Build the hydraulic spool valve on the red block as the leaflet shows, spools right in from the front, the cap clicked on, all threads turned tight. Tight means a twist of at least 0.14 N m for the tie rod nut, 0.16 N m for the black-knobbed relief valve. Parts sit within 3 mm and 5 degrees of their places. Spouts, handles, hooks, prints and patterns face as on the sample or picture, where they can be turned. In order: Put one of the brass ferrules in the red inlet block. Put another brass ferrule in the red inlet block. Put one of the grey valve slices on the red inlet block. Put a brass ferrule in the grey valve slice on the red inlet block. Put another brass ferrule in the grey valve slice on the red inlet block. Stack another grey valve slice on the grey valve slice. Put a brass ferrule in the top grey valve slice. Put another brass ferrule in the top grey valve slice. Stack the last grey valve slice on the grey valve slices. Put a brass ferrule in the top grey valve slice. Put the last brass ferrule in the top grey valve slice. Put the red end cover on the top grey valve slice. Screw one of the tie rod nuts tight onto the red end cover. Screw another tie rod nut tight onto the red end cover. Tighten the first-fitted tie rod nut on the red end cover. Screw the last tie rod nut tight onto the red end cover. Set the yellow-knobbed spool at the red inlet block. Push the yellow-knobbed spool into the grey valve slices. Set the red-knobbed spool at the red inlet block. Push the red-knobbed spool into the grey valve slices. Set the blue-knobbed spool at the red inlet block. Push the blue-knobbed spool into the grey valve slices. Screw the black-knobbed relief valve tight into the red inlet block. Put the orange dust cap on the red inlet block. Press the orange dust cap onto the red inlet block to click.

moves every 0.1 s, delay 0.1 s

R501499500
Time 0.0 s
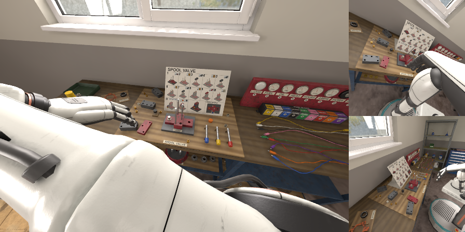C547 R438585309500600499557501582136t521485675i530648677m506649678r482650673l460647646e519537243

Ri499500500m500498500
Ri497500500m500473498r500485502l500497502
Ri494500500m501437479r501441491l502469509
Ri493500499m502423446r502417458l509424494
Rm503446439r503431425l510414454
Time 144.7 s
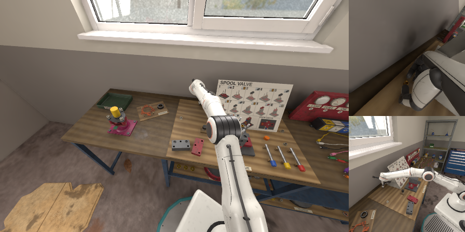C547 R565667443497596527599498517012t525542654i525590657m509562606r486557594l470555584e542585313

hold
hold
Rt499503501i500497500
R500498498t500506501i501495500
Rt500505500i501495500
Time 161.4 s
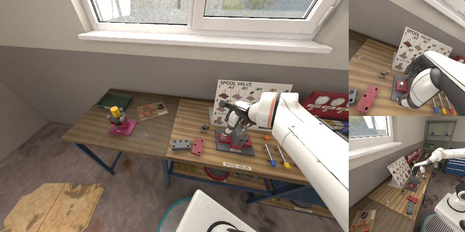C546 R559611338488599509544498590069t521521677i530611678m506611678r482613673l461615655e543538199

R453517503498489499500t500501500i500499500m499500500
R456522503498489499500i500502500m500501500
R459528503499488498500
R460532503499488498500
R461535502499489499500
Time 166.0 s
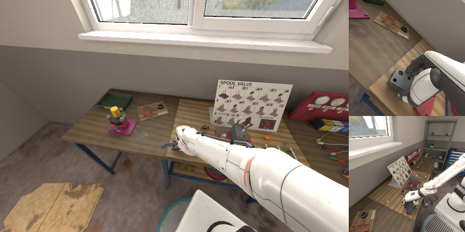C547 R508661341500600500496500600049t522532676i530603678m506603678r482603673l461600655e546531236

R506472501501504500500
R513468501500508500500
R522469502500513500500
R528471502500517500500
R532473502500519500500
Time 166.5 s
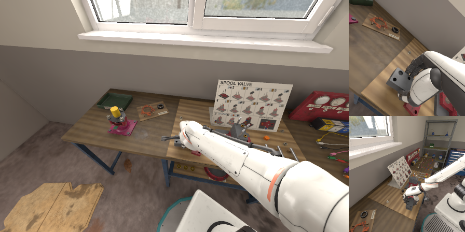C547 R513650342500600500508500600049t523532676i529603678m505603678r482602673l461600655e550531227

R532471503500519499500
R533470503500519499500
R532471503500519499500t500537489i500477495r500494499
R532471503501519499500
R532472503500519498500
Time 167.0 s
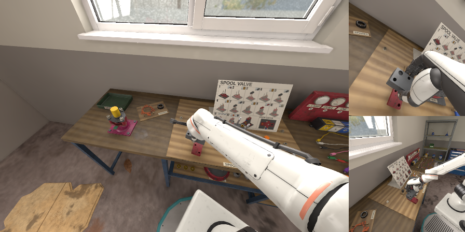C547 R530637343499600500543501590049t523532676i529603678m505603678r482602673l461600655e551532221

R533471502500519498500
R533471503500519498500
R534472503500519499500
R534473503500519499500
R535474503500519498500
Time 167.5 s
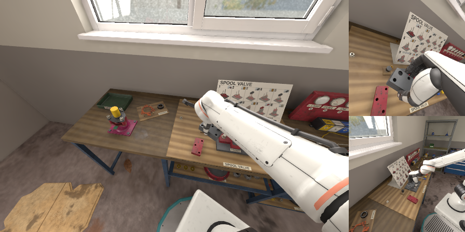C547 R548624345499600500572501569049t522532676i530603678m505602678r482602673l461600655e550532221

R535474503500519498500
R536476503500519499500
R536476503500519499500
R537476503500519498500
R537477503500519498500
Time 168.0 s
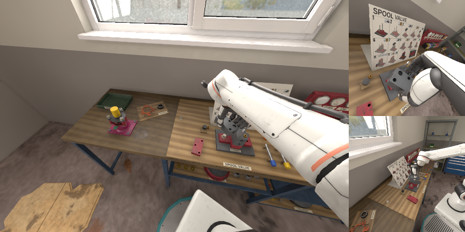C547 R566613346499600500592501539049t522532676i530602678m505602678r482602673l461600655e548531227

R536478502500519499500
R537481502500519499500
R538486502500519498500
R538493503499519498500
R535499502499517499500t499538488r500494498
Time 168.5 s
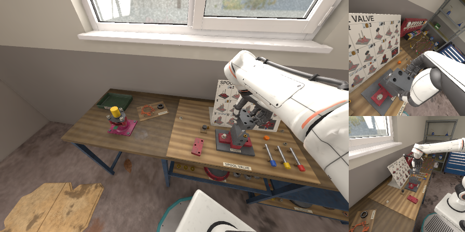C547 R585605348500600500600500504049t522532676i530602678m505602678r482602673l461600655e548531239

R528502501500513499500
R518503500500508498500
R508501499500504498500
R503499499
hold
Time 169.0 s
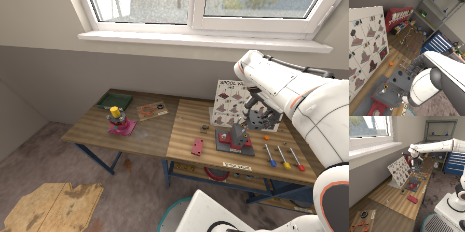C547 R598608349500600499598499483049t521532676i530602678m505602678r482602673l461600655e550533248

hold
hold
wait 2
R500494498
R499494497
hold
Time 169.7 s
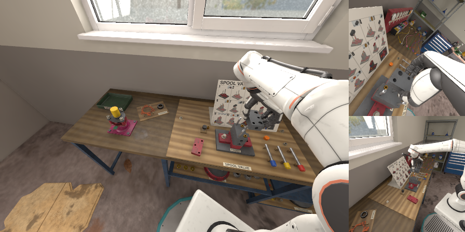C547 R598608349501600499598499483049t521532676i530602678m505602678r482602673l461600655e550533249

hold
hold
R496499500
R491503501501499501500
R489506501
R491504501502499500500
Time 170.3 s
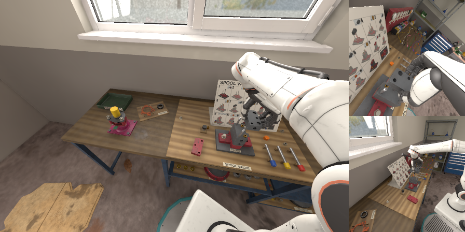C547 R596610350500600499599499483049t521532676i530602678m505602678r482602673l461600655e549533248

R495502500
R498501499
R500501499
R500502498
R500505498
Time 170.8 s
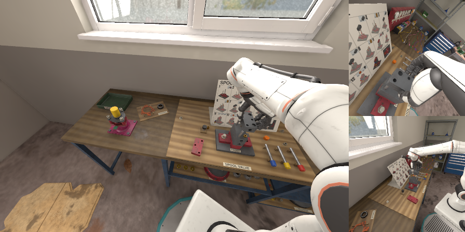C547 R593614351501600501599500484049t521532676i530602678m505602678r482602673l461600655e549533248

R500508498
R500514498
R500518499
R501517499
R500513499
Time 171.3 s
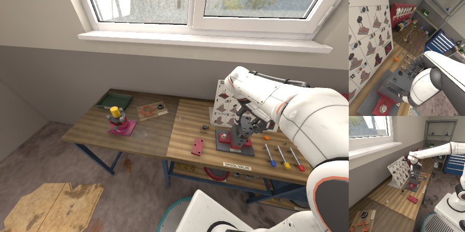C547 R593623350500600501599500484049t521532676i530602678m505603678r482602673l461600655e549533250

R500509499
R500506499
R500505499
R500505499m501488496r501495499
R500501499
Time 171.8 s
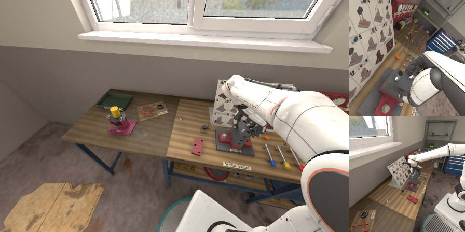C547 R593630351501600501599500484049t521532676i530602678m505603678r482602673l461600655e550534252

R500498498
hold
R500498499
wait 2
R500501499t501520496i500489498m501494499r500497500
Rt499500500i500499500m500499500r500499500
Rt500499500i500501500m500501500r500501500l500501500
Rt500499500i500502500m500502500r500502500l500502500
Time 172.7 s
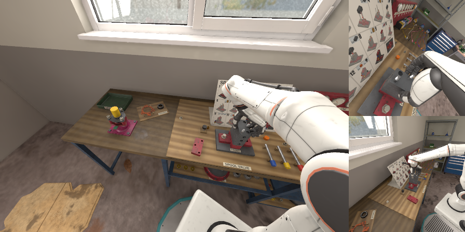C547 R593630351501600501599500484051t521531677i530603678m506603678r482603673l461600655e550534252

Rt500499500i500502500m500502500r500503500l500503500
Rt500498500i500502500m500503500r500503500l500504500
Rt500491500i500508500m500508500r500508500l500512500
Rt501493500i500507500m500507500r500505500l500511500
Ri500503500m500503500
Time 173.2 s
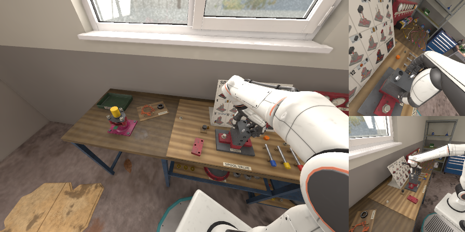C547 R593630351501600501599500484060t520526677i530608678m506608678r482608673l461607655e550534252

Rm500499500
R501495498
R501489498
R500481499t500501500
R500477499
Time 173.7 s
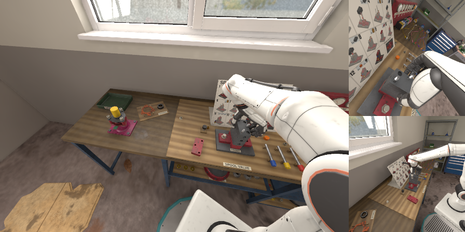C547 R593628350501600501599500484068t521522677i530611678m506611678r482611673l461614655e550533252

R500472499
R501468499
R501470499
R500478499
R500487499
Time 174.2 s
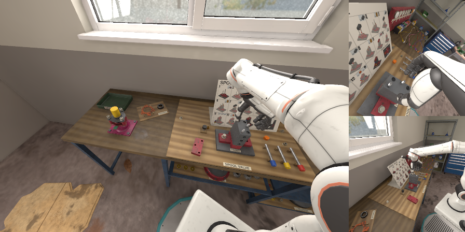C547 R593613351501600501599500484067t521522677i530611678m506611678r482611673l461614655e549533248

hold
hold
hold
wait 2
Rt500496501i499505501m500493497r500499499
Rt500485502i497518502m501471482r501480492l501492500
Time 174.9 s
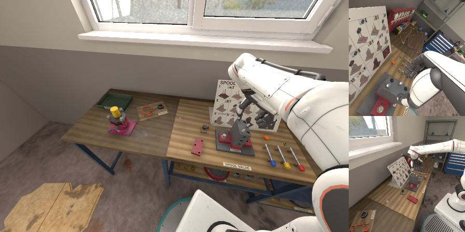C547 R593610351500600501599500484067t521522677i530611679m506611678r482611673l461614655e549533248

Rt500473501i494530500m501460460r502453466l506463489
Rt501473499i493528497m502462441r503451439l510442459
Rt500478497i497518496m501482451r499470437l507455437
Rt500488497i497508497m501494472r502493459l502482447
Rm501499489r501500484l501499475
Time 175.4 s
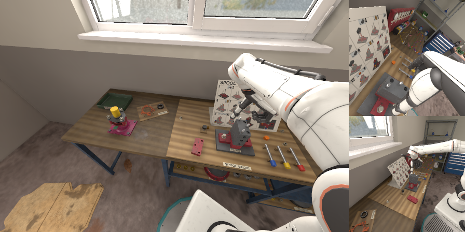C547 R593610351500600501599500484096t521487676i523646677m508563612r485556604l469553602e549533248

Rr501501495
Rr500501498l501500497
hold
Rr500500499
Rl500501498 B501508500
B503523500
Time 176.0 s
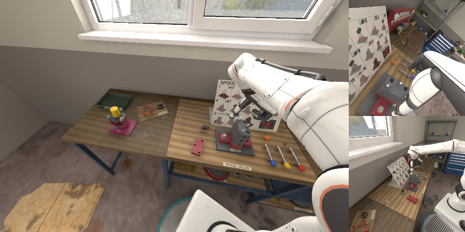C547 R593610351500600501599500484097t521484675i522645678m509562606r486557594l470554586e549533248

B506538500
B507547500
B507549500
B506543500
B505531500
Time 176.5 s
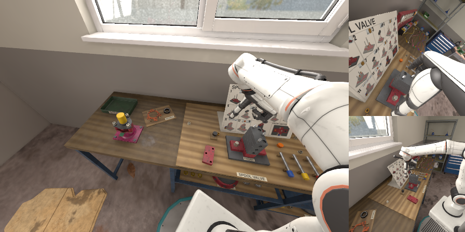C547 R593610351500600501599500484097t521484675i522644678m509562606r486557594l469555585e551533246

B502514500
hold
hold
hold
hold
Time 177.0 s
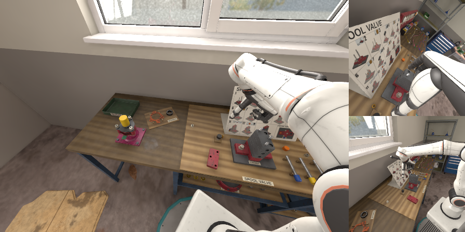C546 R593610351500600501599500484097t521484675i522644678m509562606r486557594l469555585e549533248

hold
hold
hold
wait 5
R500495499500499500500t500509502i499497501
R499492500499496500500t500514502i499492501
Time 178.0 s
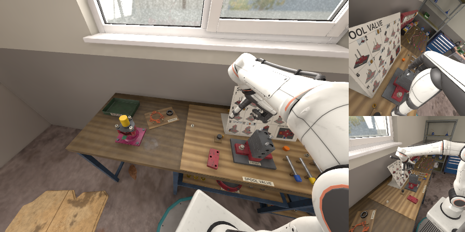C547 R593610351500600501599500484097t521484675i522644678m509562606r486557594l469555585e549533248

R498498501498490499500t500516501i500490500
R497508502498485499500t500511500i500492499
R496513502498483499500t500510500i500496498
R496513502497482499500t500511500i500494499
R496513502497482499500t500511500i500489500
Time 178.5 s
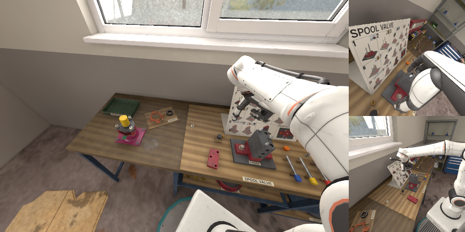C547 R592612352502600498600498504071t522504677i521631678m509562606r486557594l469555585e549532245

R496513503498482499500t500510500i500488500
R496514502498482500500t500509499i500488500
R496514502498482500500t500509495i500488493
R496513502498482499500t500509489i500488487
R496513502498482499500t501509483i502488480
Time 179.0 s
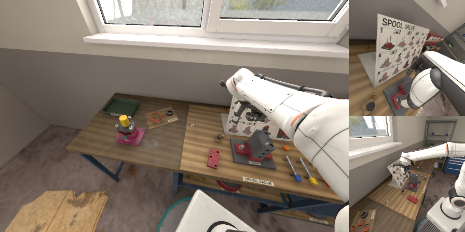C547 R590620353505600493593498538045t522521675i522612677m509562606r486557594l469555585e548532241

R496514502498482499500t500505488i502490485
R496514502499482498500t501503491i502490493
R496513502499482498500t501507494i501491499
R496513502499482498500t502512496i501495500
R496513502499482498500t501510498i500496500
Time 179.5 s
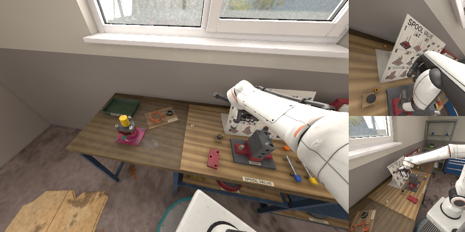C547 R588627355512599491574498567025t523531657i524594657m509562606r486557594l469555585e548531238

R495514501500482498500t501507499
R496513501500483498500t500496499i501496499l501500499
R496514501500482497500t500503497i502490495m500500497r500500497l501501497
R496514501500482497500t500501500i500500499m500501500r501500500l501500500
R495514501500482498500t501506499i500497499m500500499r500500499l500500499
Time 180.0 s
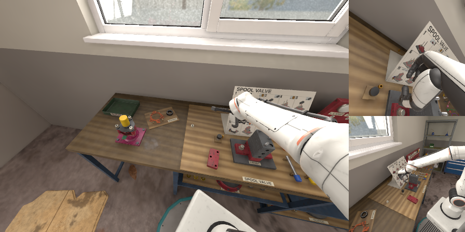C547 R586635357520598494547496588014t524540654i525588655m509561605r486557593l470556584e548531235

R496513501500482498500t500501501i499505502m500500502r500500502l500500501
R496514501500482497500t500500501l500500501
R496514501500482497500
R496514501500483498500
R497512501500485499500
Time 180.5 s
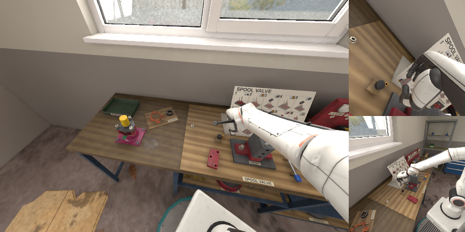C547 R584643359527596500514496599011t524543654i525590656m509561605r486557594l470556585e548531236

R498510500500487499500
R498509500501489498500
R497508500500490499500
R498507500500491499500
R498506500500491499500
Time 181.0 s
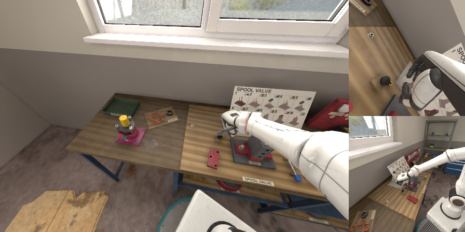C547 R582648360529595507490496599012t524543655i525590656m509561605r486557594l470556585e549531238

R497507500500491499500
R497507500500490499500
R498507500500489498500
R498507501500489498500
R498509501500488498500
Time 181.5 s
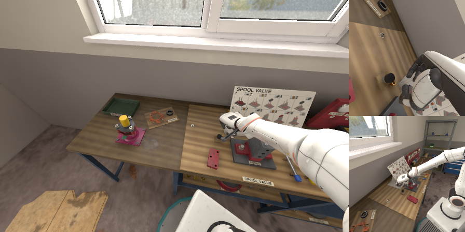C547 R581652360531594512472497596012t524543655i525590656m509561605r486557594l470556585e550532241

R497511501500485498500
R498513501500487498500
R499514501500493499500
R500512499
R500506498
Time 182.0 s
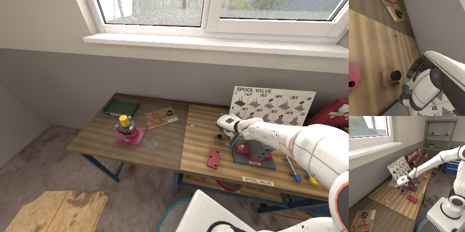C547 R580659362531593518453499588012t524543655i525590656m509561605r486557594l470556585e553533248

hold
hold
hold
hold
R501503498
R501508497
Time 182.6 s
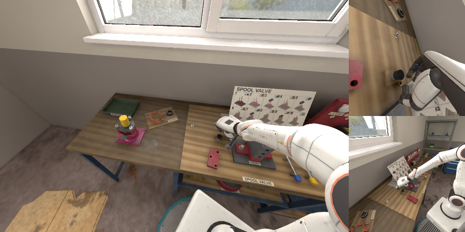C547 R580661361531593518453499588012t524543655i525590656m509561605r486557594l470556585e554533249

R501511497
R501511498
R501510498
R500508499
R500504499
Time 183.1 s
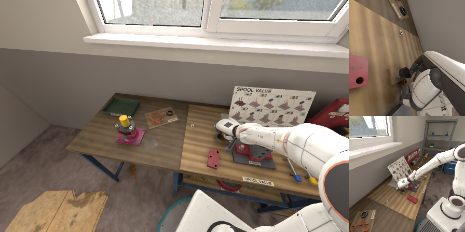C547 R580666361531593518453499588012t524543655i525590656m509561605r486557594l470556585e555534252

hold
hold
Rt500503500i500498500
Rt500506500i500496500
Ri500496500
Ri500495500
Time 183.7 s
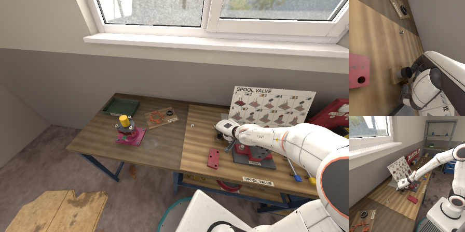C547 R580668361531593518453499588008t524546655i525589656m509561605r486557594l470556585e555534253

Rt500502500i501495500
Ri501495500
Rt500502500i501495500
Rt500500499i500498499r500500499
Rt501506496i501494496m500500497r500500496l500500497
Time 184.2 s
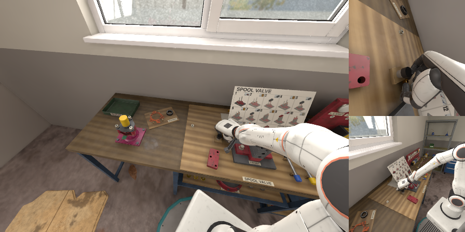C547 R580668361531593518453499588002t524549655i526583657m509561605r486557594l470556585e555534253

Rt502511494i502490494m500499495l501500496
Rt502512494i502489494r500500496l501501496
Rt501512495m500500495r500500496l501501496
Ri501489495m500500495r500500496
Rr500501496l501501497
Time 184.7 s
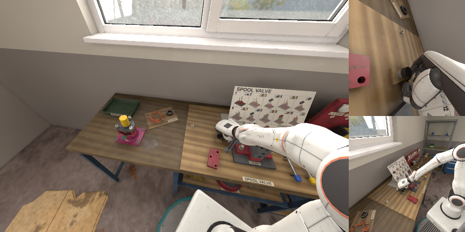C547 R580668361531593518453499588000t525551653i526582655m509561600r486557589l470556580e555534253

Ri502489495m500500496r500501496l500501497
R500498499m500500496r499501496l500501497
R500492499
R499484499m500501497r499501497l500501497
R497476500501498501500
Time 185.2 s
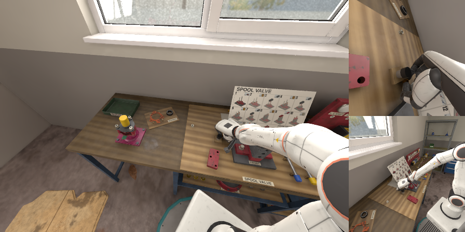C547 R580666361531593518453499588000t524551653i526582656m509561593r486558583l470558575e555534252

R494470500500495501500m500502498r500502498l500501498
R490463500500493500500
R484460501500492500500m500502498r500502499
R474471502499491500500
R464485504499490500500
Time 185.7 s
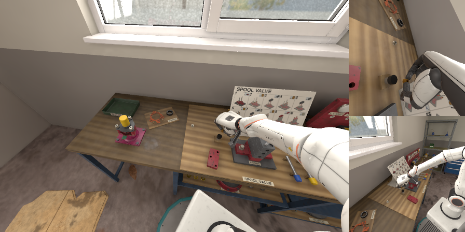C547 R575650361529593522444498583000t524551653i526582656m509563590r486560580l469559573e551532241

R460504505500489500500
R460518505500489501500
R462529504500490501500
R465533504500490501500
R471532502500492501500
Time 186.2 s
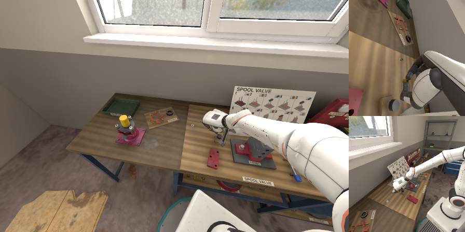C547 R555653364525593526430499571001t524551653i526582656m509564589r486560580l469559573e550532244

R480528502501494501500
R489522500501496501500
R497516499
R500508499
hold
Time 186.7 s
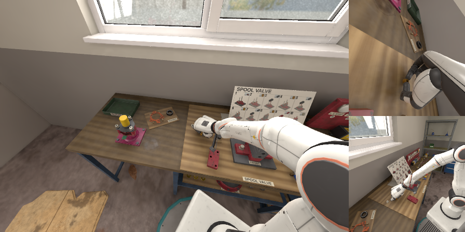C547 R545667365522593528423499564001t524551653i526582656m509564589r486560580l469559573e551534255

hold
hold
Rt501506498i501494497
Rt499500500i500499500
Rt500499500i500501500
